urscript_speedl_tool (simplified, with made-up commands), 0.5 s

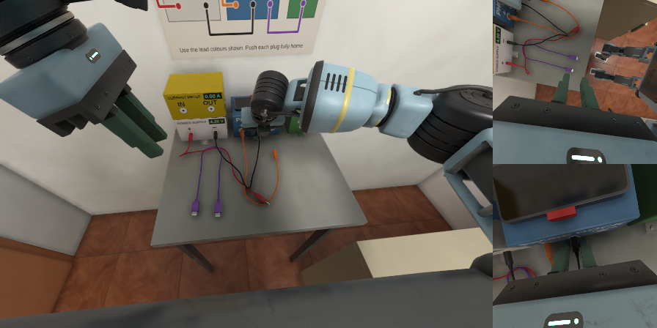R 38 383 438, -5 88 47, 99 0 10, 21. L -130 173 177, 30 95 3, 11 0 -99, 21. Base. Head -5 52. Camera 425, 0 79 62, 100 0 0

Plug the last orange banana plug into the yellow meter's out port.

right: speedl(in_tool([-0.044, 0.056, -0.142, -0.02, 0.00, 0.04]), a=5)
right: rq_move(206)
left: speedl(in_tool([0.000, 0.000, 0.000, 0.00, 0.00, 0.00]), a=5)
left: rq_move(205)
set_base([0.000, 0.000, 0.000])
set_head([0.00, 0.00])
